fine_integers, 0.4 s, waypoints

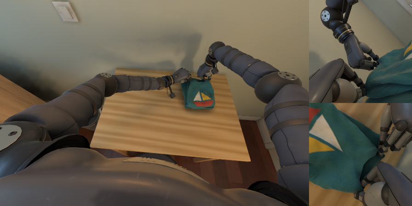R 671 -212 858, 11 -63 -77, 3 77 -63, 0, tips 15 40 125, 16 54 126, 6 45 63, -10 43 56, -22 41 51. L 658 -96 851, 48 -57 -67, -38 55 -74, 0, tips 14 -40 125, 17 -53 126, 6 -45 63, -10 -43 56, -22 -41 51. Camera 115 14 1432, 48 11 -87, 22 -98 0
67097,-21190,85801,-60,28506,-10240,0,1458,4044,12451,1619,5395,12620,647,4508,6274,-995,4296,5580,-2172,4146,5100,65811,-9625,85074,-8180,24857,-10801,0,1402,-4024,12497,1660,-5255,12594,629,-4473,6298,-1025,-4315,5604,-2196,-4146,5087

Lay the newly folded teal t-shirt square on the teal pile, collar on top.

67114,-21075,85041,-67,28543,-10188,0,2076,8091,10033,2622,1064,9818,648,4516,6274,-1036,4257,5578,-2102,4058,5174,65797,-9428,84916,-8190,24858,-10803,0,2172,-8316,9987,2591,-1069,9843,629,-4476,6291,-1074,-4268,5554,-2132,-4079,5156
